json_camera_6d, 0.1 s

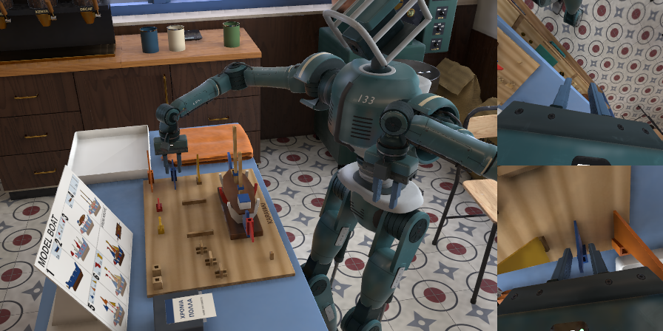R -263 13 1743, 1 87 50, -98 10 -16, 32. L 318 79 1164, 2 86 50, 74 33 -59, 32. Base. Camera 1809, -1 -87 -50
{"right": {"position": [-0.263, 0.013, 1.743], "rotation": [0.188, 0.489, -0.852, -0.982, 0.103, -0.157], "gripper": 0.032}, "left": {"position": [0.318, 0.079, 1.164], "rotation": [0.676, -0.382, 0.630, 0.736, 0.329, -0.591], "gripper": 0.032}, "base": [0.000, 0.000, 0.000]}

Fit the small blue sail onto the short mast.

{"right": {"position": [-0.263, 0.013, 1.743], "rotation": [0.187, 0.489, -0.852, -0.982, 0.103, -0.157], "gripper": 0.000}, "left": {"position": [0.318, 0.079, 1.164], "rotation": [0.676, -0.382, 0.630, 0.736, 0.329, -0.591], "gripper": 0.032}, "base": [0.000, 0.000, 0.000]}
